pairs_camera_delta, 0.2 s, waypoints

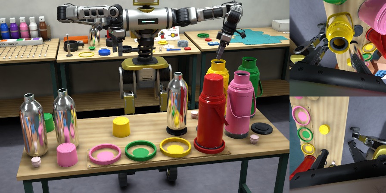R -141 -230 1886, 2 91 41, -44 -36 82, 68. L 393 -225 1942, -28 85 45, -19 41 -89, 96. Base. Camera 973, -1 -91 -41

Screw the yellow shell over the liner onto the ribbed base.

R: position x=+0 y=+0 z=+0 rotation rx=+0.1 ry=+0.0 rz=+0.0 | L: position x=+1 y=+18 z=+8 rotation rx=+0.0 ry=+0.0 rz=-0.1 | base forward=+0 left=+0 turn_left=+0.0
